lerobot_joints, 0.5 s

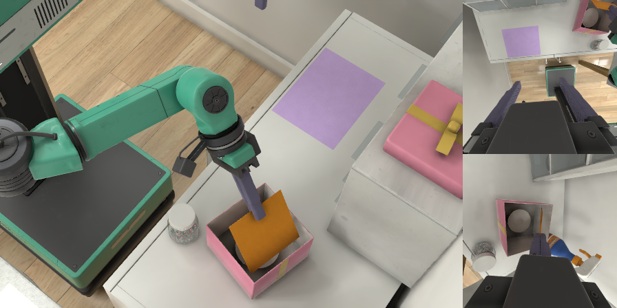R joints 86 11 -91 81 51 -85 -3, 615 -4 156, 56 -15 -82, 79 -20 58, 0. L joints -26 139 48 89 133 -99 34, 453 257 352, 0 0 -100, 0 -100 0, 80. Torso joints 682. Camera 824 -370 1150, -27 38 -89, 80 61 1
{"right_j1.pos": 85.7, "right_j2.pos": 10.6, "right_j3.pos": -90.9, "right_j4.pos": 81.3, "right_j5.pos": 50.7, "right_j6.pos": -85.4, "right_j7.pos": -2.6, "right_grip.pos": 0, "left_j1.pos": -25.8, "left_j2.pos": 139.1, "left_j3.pos": 47.9, "left_j4.pos": 89.0, "left_j5.pos": 133.2, "left_j6.pos": -99.1, "left_j7.pos": 33.8, "left_grip.pos": 100, "t1.pos": 682.0}

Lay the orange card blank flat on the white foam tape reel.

{"right_j1.pos": 80.3, "right_j2.pos": 9.4, "right_j3.pos": -94.4, "right_j4.pos": 76.4, "right_j5.pos": 46.2, "right_j6.pos": -78.8, "right_j7.pos": -1.7, "right_grip.pos": 0, "left_j1.pos": -25.8, "left_j2.pos": 139.0, "left_j3.pos": 47.9, "left_j4.pos": 89.1, "left_j5.pos": 133.2, "left_j6.pos": -99.0, "left_j7.pos": 33.8, "left_grip.pos": 100, "t1.pos": 682.0}
